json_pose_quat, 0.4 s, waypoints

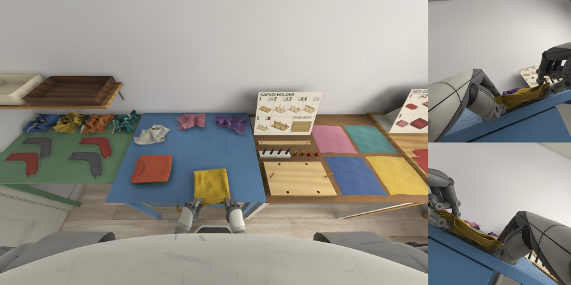R 312 -64 807, 78 21 -59, 60 1 80, 0, tips 17 41 132, 18 61 134, 7 48 68, -11 47 60. L 310 65 806, 71 -46 -54, -61 0 -80, 0, tips 17 -42 133, 17 -60 135, 7 -49 68, -11 -47 60. Base. Head 0 54. Camera 124 0 1589, 59 0 -81, 0 -100 0
{"right": {"position": [0.312, -0.064, 0.807], "rotation": [0.246, 0.594, 0.665, 0.380], "gripper": 0.000, "thumb": [0.017, 0.041, 0.132], "index": [0.018, 0.061, 0.134], "middle": [0.007, 0.048, 0.068], "ring": [-0.011, 0.047, 0.060]}, "left": {"position": [0.310, 0.065, 0.806], "rotation": [0.154, -0.541, 0.690, -0.456], "gripper": 0.000, "thumb": [0.017, -0.042, 0.133], "index": [0.017, -0.060, 0.135], "middle": [0.007, -0.049, 0.068], "ring": [-0.011, -0.047, 0.060]}, "base": [0.000, 0.000, 0.000], "head": [0.001, 0.943]}

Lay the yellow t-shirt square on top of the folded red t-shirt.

{"right": {"position": [0.324, -0.064, 0.845], "rotation": [0.216, 0.610, 0.676, 0.352], "thumb": [0.016, 0.042, 0.132], "index": [0.018, 0.056, 0.133]}, "left": {"position": [0.319, 0.065, 0.844], "rotation": [0.121, -0.561, 0.696, -0.432], "thumb": [0.017, -0.044, 0.132], "index": [0.018, -0.055, 0.134], "ring": [-0.011, -0.047, 0.061]}}
